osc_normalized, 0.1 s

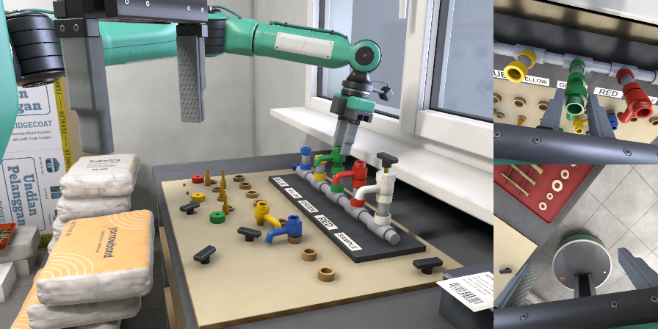R 556 -38 345, 0 0 -100, 0 -100 0, 110. L 563 647 160, -17 -15 -97, 65 -76 0, 30. Base. Camera 760 -305 403, -40 87 -28, 91 41 -2

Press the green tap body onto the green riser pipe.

[0.004, -0.001, -0.002, 0.000, 0.000, 0.000, -1.00, 0.004, -0.001, -0.058, 0.000, 0.000, 0.000, 0.98, 0.000, 0.000, 0.000]
